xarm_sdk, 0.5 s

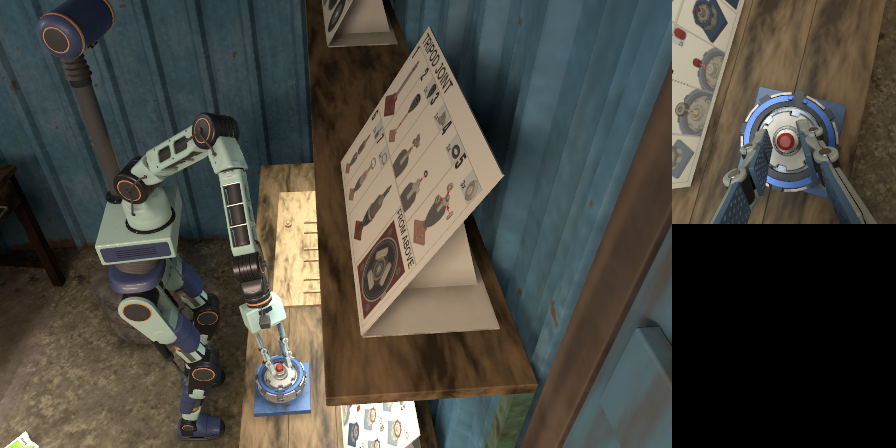R 382 -506 932, 16 -36 -92, -92 -39 0, 32. Base. Camera 434 -1378 2135, 9 75 -65, 99 -14 -2
arm.set_servo_cartesian([382.0, -506.3, 931.6, -179.9, -23.1, -66.9])
arm.set_gripper_position(195)
base.move(0.0, 0.0, 0.0)

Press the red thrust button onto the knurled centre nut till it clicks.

arm.set_servo_cartesian([382.1, -505.9, 950.8, -180.0, -23.0, -66.8])
base.move(-0.1, 0.0, 0.0)
